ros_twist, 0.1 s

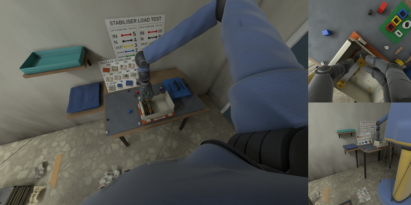R 662 -126 900, 0 0 -100, 59 -81 0, 29, tips 0 -27 177, 15 25 178, -15 25 178. Base. Head -17 53. Camera 129 -27 1571, 58 -18 -80, -30 -96 0

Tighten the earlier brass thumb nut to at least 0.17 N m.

twist: {linear: {x: 0.000, y: 0.000, z: 0.000}, angular: {x: 0.00, y: 0.00, z: 1.80}}
gripper: {position: 0.030}
thumb: {thumb_x: 0.000, thumb_y: 0.000, thumb_z: 0.000}
index: {index_x: 0.000, index_y: 0.000, index_z: 0.000}
middle: {middle_x: 0.000, middle_y: 0.000, middle_z: 0.000}
cmd_vel: {linear: {x: 0.000, y: 0.000}, angular: {z: 0.00}}
head: {pan: 0.00, tilt: 0.00}
